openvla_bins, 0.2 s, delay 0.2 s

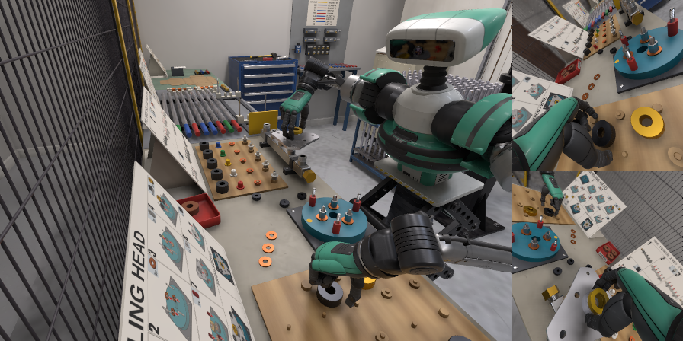R 129 -123 899, -1 88 48, -70 33 -63, 39, tips 16 19 124, 24 73 125, 6 74 125, -10 43 55, -22 42 51. L 147 226 528, -2 88 48, 69 36 -63, 42, tips 15 -8 125, 15 -86 125, 6 -43 74, -10 -40 66, -22 -39 59. Base. Camera 480, 1 -88 -48

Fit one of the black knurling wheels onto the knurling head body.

128 128 128 128 128 128 64 128 128 128 128 128 128 128 128 128 128 128 128 128 128 128 128 128 128 128 128 128 98 128 124 128 128 133 128 128 128 128 128 128 128 128 128 128 128 128 128
